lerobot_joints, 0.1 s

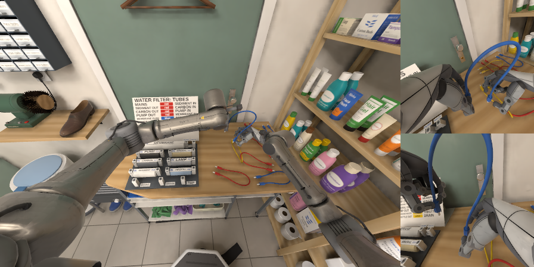R joints 21 34 -20 109 49 -53 52, 668 -159 1003, 4 74 -67, 100 -2 4, 20, tips 16 25 122, 17 76 124, 7 47 80, -11 43 71. L joints 66 23 -61 99 40 -80 83, 669 -101 1081, -9 -26 -96, -99 8 7, 0, tips 18 -39 122, 19 -63 123, 7 -49 68, -11 -46 60. Torso joints 831. Base. Head 3 43. Camera 139 3 1534, 72 5 -69, 6 -100 0
{"right_j1.pos": 21.0, "right_j2.pos": 33.7, "right_j3.pos": -19.8, "right_j4.pos": 108.9, "right_j5.pos": 49.3, "right_j6.pos": -53.3, "right_j7.pos": 51.6, "right_grip.pos": 19, "right_thumb_x.pos": 15.5, "right_thumb_y.pos": 25.2, "right_thumb_z.pos": 122.2, "right_index_x.pos": 17.4, "right_index_y.pos": 76.0, "right_index_z.pos": 123.6, "right_middle_x.pos": 7.0, "right_middle_y.pos": 46.8, "right_middle_z.pos": 79.8, "right_ring_x.pos": -11.1, "right_ring_y.pos": 43.1, "right_ring_z.pos": 71.5, "left_j1.pos": 66.3, "left_j2.pos": 22.6, "left_j3.pos": -61.0, "left_j4.pos": 98.7, "left_j5.pos": 40.2, "left_j6.pos": -80.1, "left_j7.pos": 83.3, "left_grip.pos": 0, "left_thumb_x.pos": 17.8, "left_thumb_y.pos": -39.3, "left_thumb_z.pos": 121.8, "left_index_x.pos": 19.5, "left_index_y.pos": -63.1, "left_index_z.pos": 123.2, "left_middle_x.pos": 6.9, "left_middle_y.pos": -48.7, "left_middle_z.pos": 67.6, "left_ring_x.pos": -11.2, "left_ring_y.pos": -46.4, "left_ring_z.pos": 60.1, "t1.pos": 830.6, "forward.pos": 0.0, "left.pos": 0.0, "turn_left.pos": 0.0, "pan.pos": 3.5, "tilt.pos": 43.2}

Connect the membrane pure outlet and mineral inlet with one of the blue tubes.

{"right_j1.pos": 20.8, "right_j2.pos": 33.5, "right_j3.pos": -19.8, "right_j4.pos": 109.0, "right_j5.pos": 48.6, "right_j6.pos": -53.4, "right_j7.pos": 52.2, "right_grip.pos": 19, "right_thumb_x.pos": 15.9, "right_thumb_y.pos": 24.8, "right_thumb_z.pos": 122.0, "right_index_x.pos": 17.3, "right_index_y.pos": 76.1, "right_index_z.pos": 123.3, "right_middle_x.pos": 7.0, "right_middle_y.pos": 46.8, "right_middle_z.pos": 79.9, "right_ring_x.pos": -11.1, "right_ring_y.pos": 43.4, "right_ring_z.pos": 71.1, "left_j1.pos": 66.2, "left_j2.pos": 22.6, "left_j3.pos": -61.0, "left_j4.pos": 98.7, "left_j5.pos": 40.2, "left_j6.pos": -80.0, "left_j7.pos": 83.3, "left_grip.pos": 0, "left_thumb_x.pos": 21.9, "left_thumb_y.pos": -65.5, "left_thumb_z.pos": 108.7, "left_index_x.pos": 23.6, "left_index_y.pos": -39.0, "left_index_z.pos": 108.3, "left_middle_x.pos": 6.9, "left_middle_y.pos": -47.9, "left_middle_z.pos": 68.2, "left_ring_x.pos": -11.1, "left_ring_y.pos": -45.8, "left_ring_z.pos": 60.3, "t1.pos": 830.6, "forward.pos": -0.1, "left.pos": 0.0, "turn_left.pos": 0.0, "pan.pos": 3.5, "tilt.pos": 43.2}
